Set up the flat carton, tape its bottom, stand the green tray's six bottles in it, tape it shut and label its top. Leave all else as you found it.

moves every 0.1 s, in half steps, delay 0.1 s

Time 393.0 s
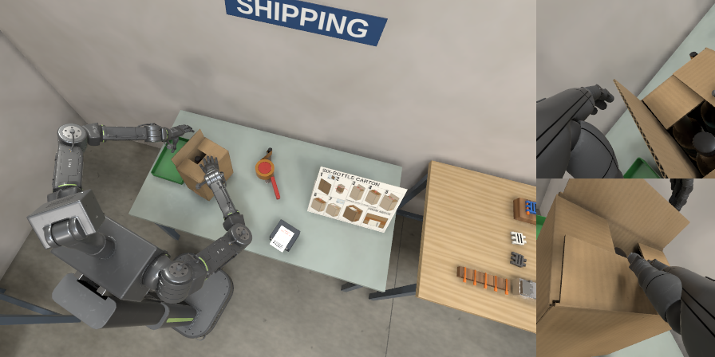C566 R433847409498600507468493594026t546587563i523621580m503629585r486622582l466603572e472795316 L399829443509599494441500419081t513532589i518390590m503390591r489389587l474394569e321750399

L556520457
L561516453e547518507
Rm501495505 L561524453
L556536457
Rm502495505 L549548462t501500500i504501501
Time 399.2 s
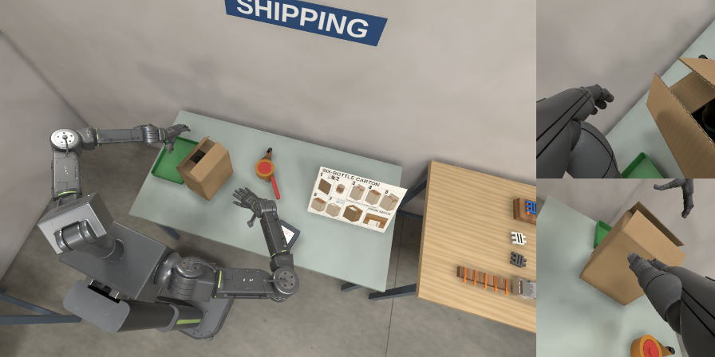C566 R480829362498600502429497571025t546587563i522620581m504629586r486622582l466603572e516771275 L397820438509599495451500413081t513531589i518390590m503389591r489389587l474394569e320746389

B510451575
B511448580
B512446582
B512445582
B512446581
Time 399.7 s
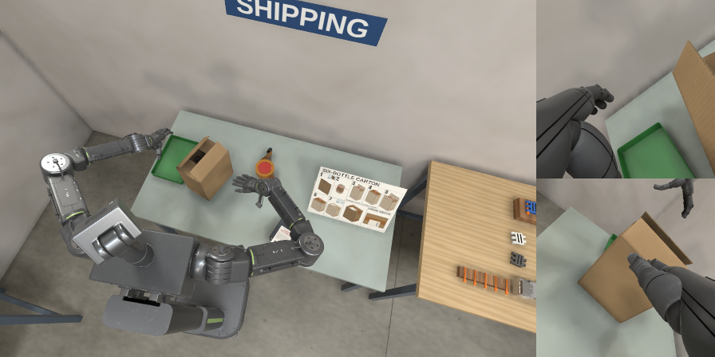C566 R481829378498600502415497552025t546587563i522620581m504629586r486622582l466603572e538771306 L382820432510599498473500404081t513531589i518390590m503389591r489389587l474394569e319746363

B511449578
B511452573
B509456567
B508461559
B506468549
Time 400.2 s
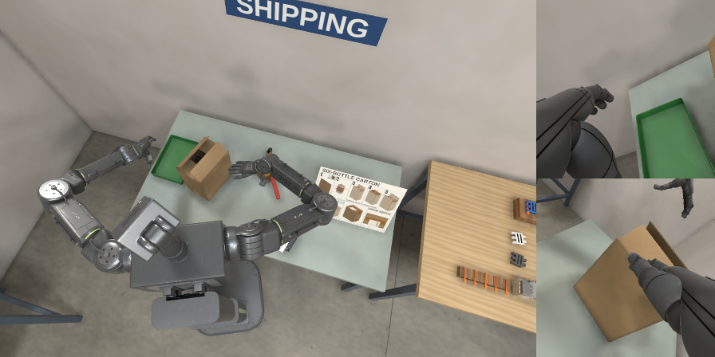C566 R477829398497600501403497524025t546587563i522620581m504629586r486622582l466603572e552771342 L367820421510599501503500400081t513531589i518390590m503389591r489389587l474394569e325746339

B505475537
B503483525
B501491514
hold
hold
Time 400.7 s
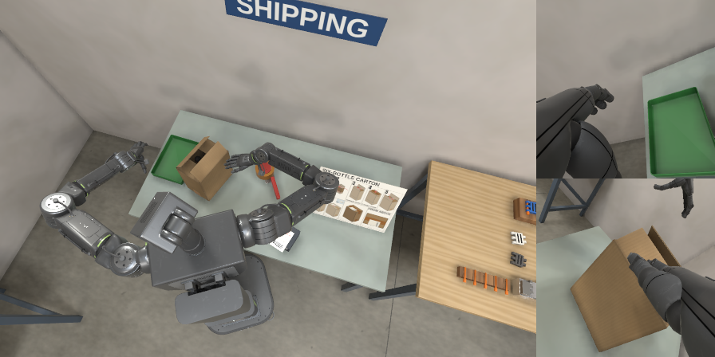C566 R474829406497600501401497512025t546587563i522620581m504629586r486622582l466603572e554771359 L362820415510599502515500401081t513531589i518390590m503389591r489389587l474394569e330746328

hold
hold
hold
hold
hold
